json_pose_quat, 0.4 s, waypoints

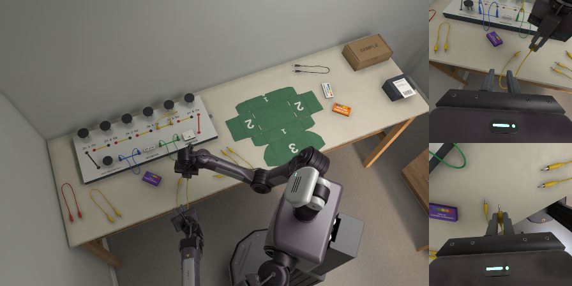R 574 -122 952, 0 0 -100, -96 -27 0, 11. L 533 61 1003, 61 -46 -64, -60 -80 0, 27. Base. Camera 189 442 2612, 18 -42 -89, -92 -39 0
{"right": {"position": [0.574, -0.122, 0.952], "rotation": [0.001, 0.797, -0.603, -0.001], "gripper": 0.011}, "left": {"position": [0.533, 0.061, 1.003], "rotation": [0.136, 0.860, -0.288, 0.400], "gripper": 0.027}, "base": [0.000, 0.000, 0.000]}

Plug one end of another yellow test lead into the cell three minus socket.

{"right": {"position": [0.593, -0.158, 0.939], "rotation": [0.001, 0.972, -0.234, 0.000], "gripper": 0.000}}
